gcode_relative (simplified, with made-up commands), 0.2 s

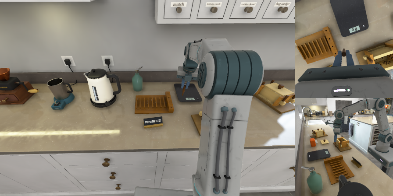R 634 -16 185, 17 -3 -98, -15 -99 0, 13. Base. Camera 8 156 623, 75 6 -65, 7 -100 0

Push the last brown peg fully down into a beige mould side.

G91 G1 X-44.9 Y-31.7 Z3.7 A0.0 B0.0 C0.2 S0.3
